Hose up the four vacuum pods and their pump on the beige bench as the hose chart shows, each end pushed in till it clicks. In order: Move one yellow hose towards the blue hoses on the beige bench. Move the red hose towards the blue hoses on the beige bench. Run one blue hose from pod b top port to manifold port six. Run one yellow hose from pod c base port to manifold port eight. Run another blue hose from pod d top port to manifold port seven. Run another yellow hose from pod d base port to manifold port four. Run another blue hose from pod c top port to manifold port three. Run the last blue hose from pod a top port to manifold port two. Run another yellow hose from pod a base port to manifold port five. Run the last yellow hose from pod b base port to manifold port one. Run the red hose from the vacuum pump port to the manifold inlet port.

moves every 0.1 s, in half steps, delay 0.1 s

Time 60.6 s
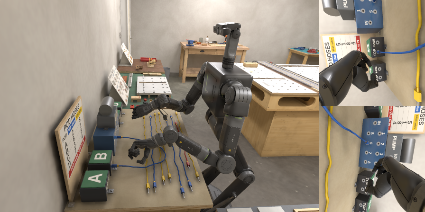C525 R468670558446566552428496430013t518527607i517567607m506543574r490540566l479539560e557668602 L476669444458566438585505447013t517473606i518433607m506456574r490460566l479461560e585670452

R531522620497560494500 L548522469505438493500e500506520
R529530620497558492500 L544530469505440494500e497502512
R525536618497554492500 L538536468505444494500e495502509
R520546611497550494500 L534546470505448494500e493500507
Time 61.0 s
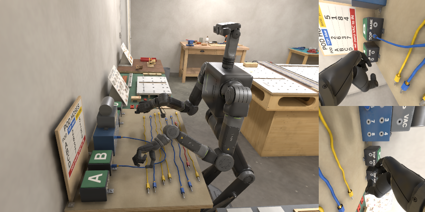C525 R475674582473570566407497464013t518527607i517567607m506543574r490540566l479539560e565671603 L487674437488570429599503487013t517473606i518433607m506456574r490460566l479461560e586672458

R517554599497544494500 L529552473505454494500e494500501
R512556572498530496500 L522554482504468496500e502500500
R507552543500516498500 L514552487502484498500
R504536519 L507534495500494498500
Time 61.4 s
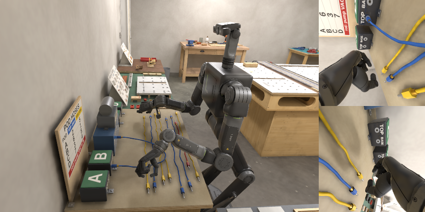C525 R479685600493572569401500490013t518527607i517567607m506543574r490540566l479539560e570671606 L493684432509572431599501514013t517473606i518433607m506456574r490460566l479461560e585672459

R501514506 L502514498
hold
hold
hold
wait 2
